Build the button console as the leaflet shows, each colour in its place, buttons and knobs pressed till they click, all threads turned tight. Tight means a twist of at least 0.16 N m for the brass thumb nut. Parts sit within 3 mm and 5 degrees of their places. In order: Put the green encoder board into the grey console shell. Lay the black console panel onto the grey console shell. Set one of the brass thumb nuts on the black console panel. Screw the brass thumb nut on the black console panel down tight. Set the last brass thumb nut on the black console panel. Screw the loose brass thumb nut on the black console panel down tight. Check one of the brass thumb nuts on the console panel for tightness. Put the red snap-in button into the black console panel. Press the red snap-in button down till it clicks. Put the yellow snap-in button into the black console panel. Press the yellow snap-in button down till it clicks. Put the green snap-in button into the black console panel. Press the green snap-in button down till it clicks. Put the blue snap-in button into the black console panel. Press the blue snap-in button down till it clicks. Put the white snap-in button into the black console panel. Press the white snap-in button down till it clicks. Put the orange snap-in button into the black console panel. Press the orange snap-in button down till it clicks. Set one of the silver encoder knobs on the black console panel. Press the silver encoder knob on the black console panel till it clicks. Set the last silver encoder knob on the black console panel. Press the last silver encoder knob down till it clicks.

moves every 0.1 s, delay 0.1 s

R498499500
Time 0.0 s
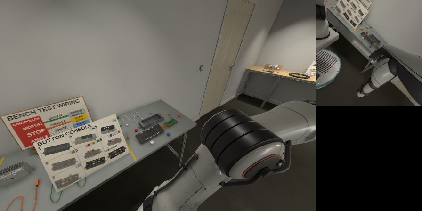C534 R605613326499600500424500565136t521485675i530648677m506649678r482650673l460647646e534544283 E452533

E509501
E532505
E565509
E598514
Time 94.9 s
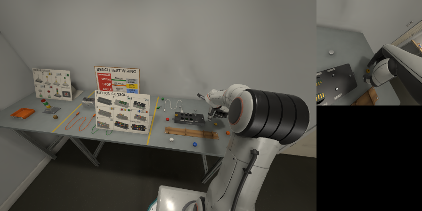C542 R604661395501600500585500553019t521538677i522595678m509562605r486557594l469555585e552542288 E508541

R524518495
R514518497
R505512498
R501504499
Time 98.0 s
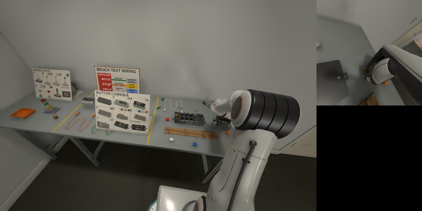C542 R613675394501600501584499555008t522546677i522588678m509562605r486557594l470555584e558547295 E508541

R493489501500496500500m500500495r500500496l501501496
R485480503500492500500t501510498i501491498m500500495r500500496l501501496
R476476505500487500500m500500496r500500496
R469476507500483500500m500500496r499501496l500501497
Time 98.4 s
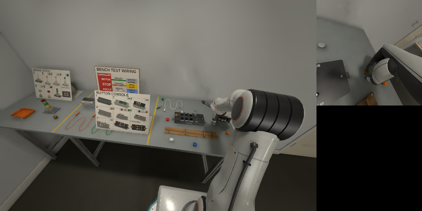C542 R610671395501600501580499560006t522547676i523586678m509562599r486557588l470557579e557545292 E508541

R467479508500482500500m500500496r499501496l500501497
R467482509500482501500
R470485508500483501500m500500496r500501496l500501497
R472489507500484501500
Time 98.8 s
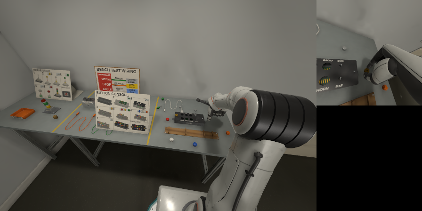C542 R597661399501600501562499578006t522547677i522586678m510562594r486558584l470558575e553541286 E508541

R478493505500487501500m500501496l500501497
R485498502500492501500r500502498
R492500501501496501500
hold
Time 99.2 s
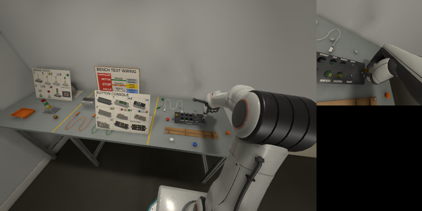C542 R587658401502600500546499589006t522548677i522586678m510563590r486559580l469559572e551540284 E508541

hold
hold
hold
hold
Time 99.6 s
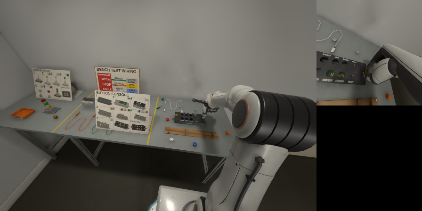C542 R586659401501600501545499589006t522548677i522586678m510563589r486560580l469559572e551540284 E508541

R500500498
hold
hold
hold
R500503499
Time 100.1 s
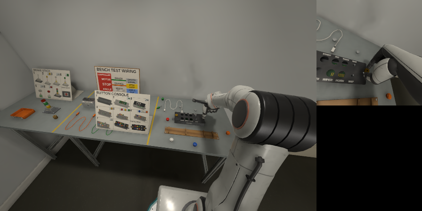C542 R586659401501600501545499589006t522548677i522586678m510563589r486560580l469559572e551540284 E508541

R500508500499500500500
R500509500
R500506500
R500503499
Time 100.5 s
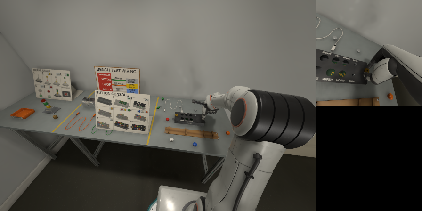C542 R586662401501600500545500589006t522547677i522586678m510563589r486560580l469559572e551541285 E508541

R500501498501501500500
R499501499500506501500
R499501499500513501500
R500501499500516500500
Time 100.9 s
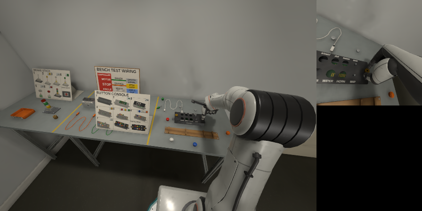C542 R586663401500600500551500586006t521547677i522586678m510563589r486560580l469559572e551541286 E508541

R500500499500517499500
R500500499500518499500
R500500499500518499500
R500500499500517500500
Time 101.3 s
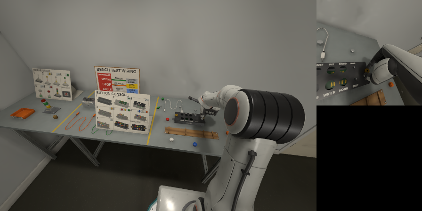C542 R586663401500600501571499570006t521547677i522586678m510563589r486560580l469559572e549542288 E508541

R500500499499517500500
R500500499499517500500
R500500499499517500500
R500500499500517500500
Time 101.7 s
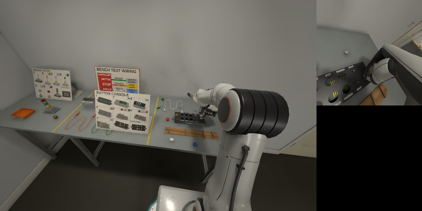C542 R586663401500600501587499550006t521547677i522586678m510563589r486560580l469559572e547544292 E508541

R499501498500517499500
R499500498499517499500
R500500499499518500500
R500500499499517500500
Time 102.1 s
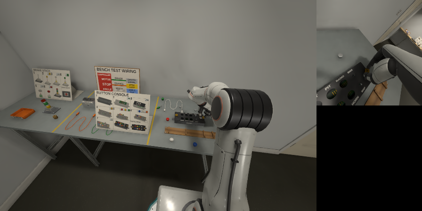C542 R586663401501600500597499525006t521547677i522586678m510563589r486560580l469559572e546546297 E508541

R500500499499516500500
R500498499500510500500
R500496499500504500500
R500495498
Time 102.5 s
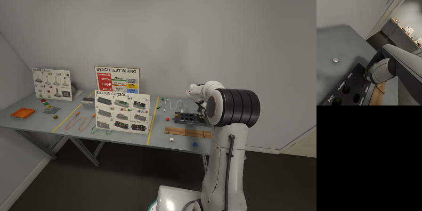C542 R586662401501600500600499506006t521547677i522586678m510563589r486560580l469559572e545550302 E508541

hold
Rt502511497i502489497m500501500r499501499
Rt501506498i501493498r499501500l500500501
Rt500503499i500496499m500500501r500500501
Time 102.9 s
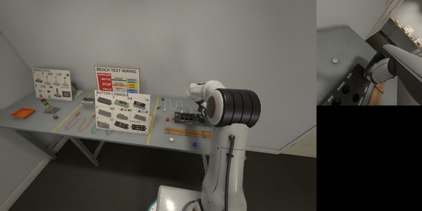C542 R586661401501600500600499506000t522552676i523583677m510563589r486561579l469559572e545549302 E508541

Rt500498500i500501500
R500502499t499496501i499503501m500499500r501500500l500500499
Rt500496501i500504501r500500499
Rt500495501i499505501
Ri499505500l501500500
Rt500493500i499506500m500500502r500499501l501499501
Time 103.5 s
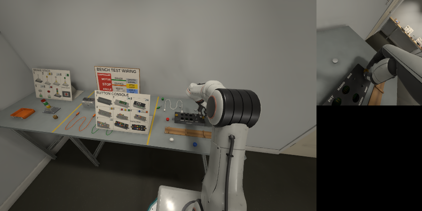C542 R586661401501600500600499506004t522549676i522585678m510563589r486560580l468559572e545550302 E508541

Rt500493500i499505500m499500505r500500505l500500504
Ri500503500m499499505r500498505l501498505
Rt500498500m499499510r500498510l501497509
Ri500499500m500501507
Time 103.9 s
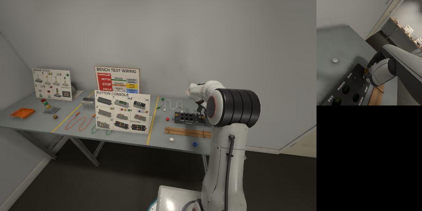C542 R586662401501600500600499506014t522541676i521592678m509562593r486559584l468559575e545550302 E508541

R501502500m500500505r500499506l500500504
R502506500m500500503r499500503l501500502
R502505500m500499505r499500503l501500502
Rm500500503r500500502
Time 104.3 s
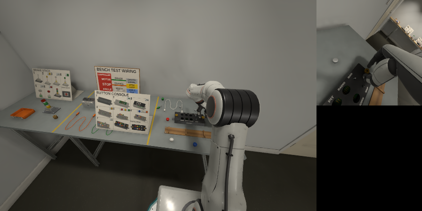C542 R586663401501600500600499506014t522541676i522592678m509561601r486557592l469556582e545550303 E508541

R500499499m500501503l500499502
hold
Ri500498500
Rt500503501i500495500
hold
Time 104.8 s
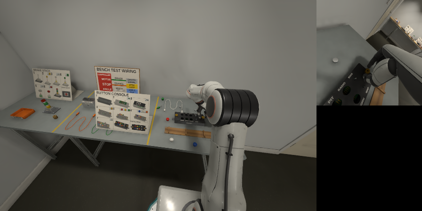C542 R586664401501600500600499506014t522541676i522591678m509562605r486557594l469555585e545550303 E508541

Rt500504500i501495500
Rt500505500i501495500
Rt500505500i501495500
Rt500503499i500498499
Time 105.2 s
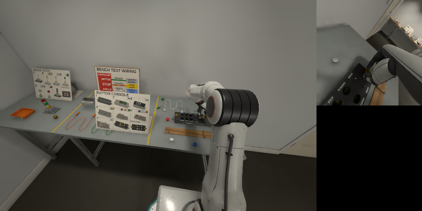C542 R586664401501600500600499506008t522544677i523586678m509562605r486557594l469555585e545550303 E508541

Rt500506498i500494498m500500497r500500497l501501498
Rt501510497i501491497m500499495r500500496l501501496
Rr500500496
Rt501511497i502490497m500500495r500500496l501501496
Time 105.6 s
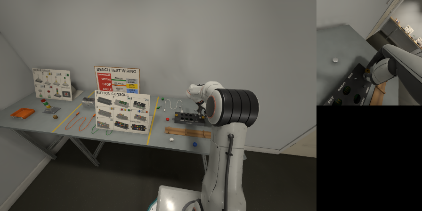C542 R586664401501600500600499506006t522546677i522585678m509562602r486557591l470556582e545550303 E508541

Rm500500495r500500496l501501496
Rr500500496
Rm500500496r500501496l500501497
Rm500500496r499501496l500501497
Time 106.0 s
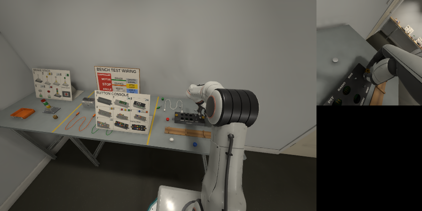C542 R586664401501600500600499506006t522546677i523585678m509562597r486557586l470557578e545550303 E508541

hold
Rm500500496r499501496l500501497
hold
Rm500501497r500502498l500501498
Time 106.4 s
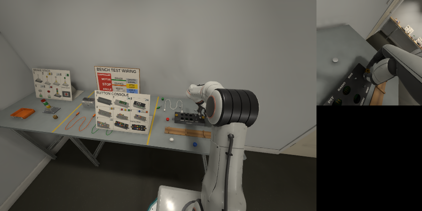C542 R586664401501600500600499506006t522546677i523584678m510562592r486558581l469559574e545550303 E508541

hold
Rm500502498r500502499
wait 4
R501498499
hold
hold
Rm500500501r500500501l500500501
Rt500501499i500500499m500500502r500499502l500499502
Rt500495500i500505500m500499503r500499503l501499503
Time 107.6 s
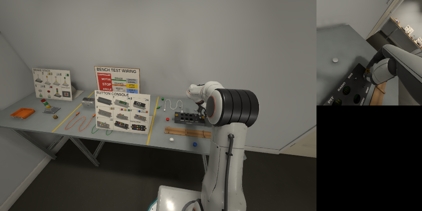C542 R586664401501600500600499506008t522546677i523584678m510564589r486560580l469559573e546550303 E508541

Rt496496500i504504500m500499504r500499503
Rt490500500i510501500m500500504r500500503l501500502
Rt485505500i514495500m500500503l500500502
Rt486508500i513492500m500500502r500500502
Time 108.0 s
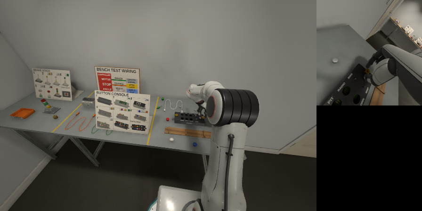C542 R587663401501600500600499506012t514542677i530588678m510564594r486559584l469558576e546550303 E508541

Rt493509500i506492500m500500502r500499502l500499502
Rt502510500i499491499
Rt508511499i494489497r500500502
Rt509510499i494490497m500500501l501500501
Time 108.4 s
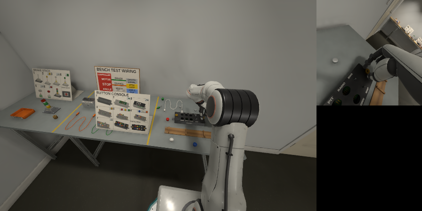C542 R587663401501600500600499506000t505552677i538577678m510564596r486558586l469557578e546550303 E508541

Rt510506499i496493498
Rt511505499i496494498m500500501
Rt512505499i495494497
Rt512506498i493494497m500500501
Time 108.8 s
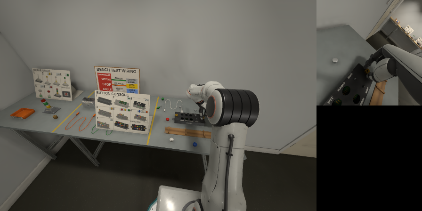C542 R587663401501600500600499506000t508550677i535578678m510564597r486559588l469557579e546550303 E508541

Rt512508497i493494496
Rt512509497i493492496r500500501l500500501
Rt512510497i495491497
Rt511511497i497490497
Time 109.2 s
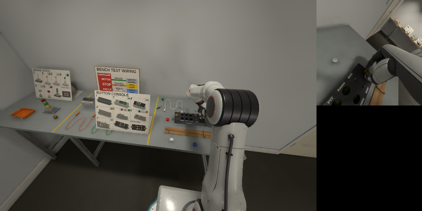C542 R587664401501600500600499506006t516546677i526583678m510564598r486559588l469557580e546550303 E508541

Ri499490497
Rt503498500i498503500
Rt502496500i498505500
Rt500496500i501505500
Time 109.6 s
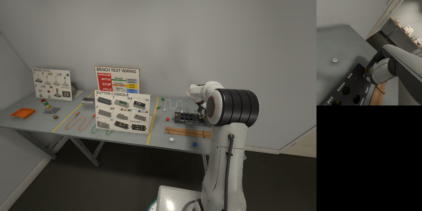C542 R587663401501600500600499506009t522544677i522585678m510564598r486559589l469557580e546550303 E508541

Rt493499500i507502500
Rt485503500i513498500
Rt483508500i515493500
Rt489509499i511492499
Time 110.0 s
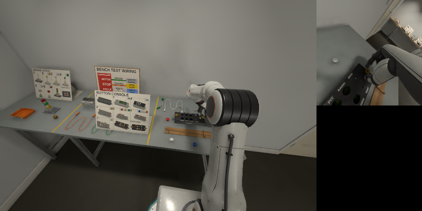C542 R587663401501600500600499506011t511543677i532587679m510564598r486559589l469557580e546550303 E508541

Rt498510499i503491499
Rt506511499i496490498
Rt509511499i493489497
Rt510506499i495493498
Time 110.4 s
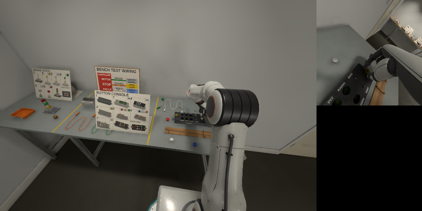C542 R586663401501600500600499506000t506553677i537577678m510564598r486559589l469557580e546550303 E508541

Ri496494498
Rt511506499i496494498
Rt511506498i495494497
Rt512507498i493494497
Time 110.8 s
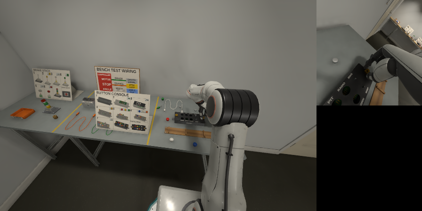C542 R587663401501600500600499506000t509550677i534579679m510564598r486559589l469557580e546550303 E508541

Rt513508497i493493496
Rt513509497i494492496
Rt511511496i495491496
Rt510512497
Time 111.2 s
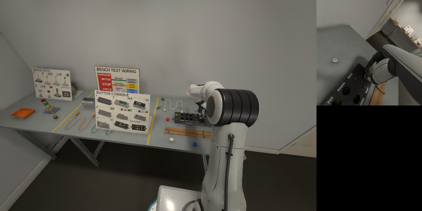C542 R587664401501600500600499506007t517545677i525583678m510564598r486559589l469557580e546550303 E508541

Rt505500500i498502500
Rt503497500i499505500
Rt501496499
Rt496498499i504503500
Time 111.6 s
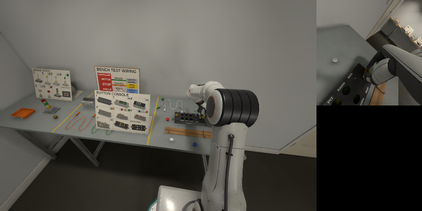C542 R587663401501600500600499506011t523543677i522587678m510564598r486559589l469557580e546550303 E508541

Rt488501500i511499500
Rt483506500i515494500
Rt485509500i513492500
Rt494510500i506492500
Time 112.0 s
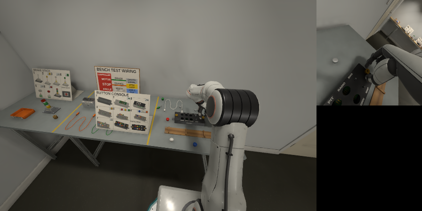C542 R587663401501600500600499506008t508545677i536585678m510564598r486559589l469557580e546550303 E508541

Rt504510499i499491498
Rt509511499i494489497
Rt511507500i495492498
hold
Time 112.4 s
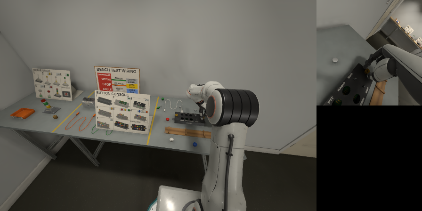C542 R586663401501600500600499506000t506553677i537577678m510564598r486559589l469557580e546550303 E508541

Rt510506499i496494497
Rt511506498i494494497
Rt512506498i493494497
Rt513507498i493494497
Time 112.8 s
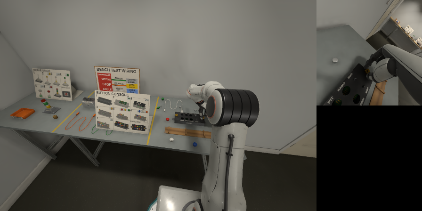C542 R587663401501600500600499506001t509550677i533580678m510564598r486559589l469557580e546550303 E508541

Rt514509497i494492496
Rt513510496i495491496
hold
Rt505500500i497501500
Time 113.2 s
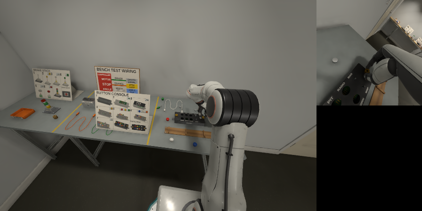C542 R587664401501600500600499506007t519545677i524583678m510564598r486559589l469557580e546550303 E508541

Rt503498500i498504500
Rt503496500i499505500
Rt499497500i502504500
Rt491500500i508501500
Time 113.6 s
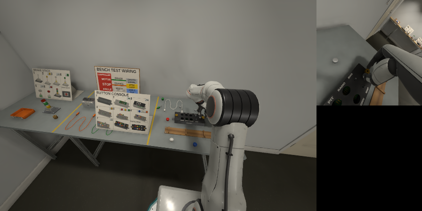C542 R587663401501600500600499506012t523542677i522587678m510564598r486559589l469557580e546550303 E508541

Rt484505500i514496500
Rt483509500i515492500
Rt490509500i509492500
Rt500509499i501491499
